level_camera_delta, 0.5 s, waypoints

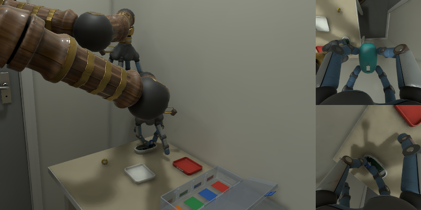R 6 522 1068, 13 99 11, -79 17 -60, 19, tips 0 -20 178, 116 0 177, 0 19 178, -124 0 174. L -137 288 1168, 0 100 0, -99 0 12, 73, tips 0 46 178, 47 -2 178, 0 -46 179, -46 -1 179. Camera 1366, 2 31 95, 100 -7 0

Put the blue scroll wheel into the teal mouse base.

R500506500500500500485t500509495i500500500m500486492r495500497 L500500500500501501485t499489496i484505494m494516495r516493494
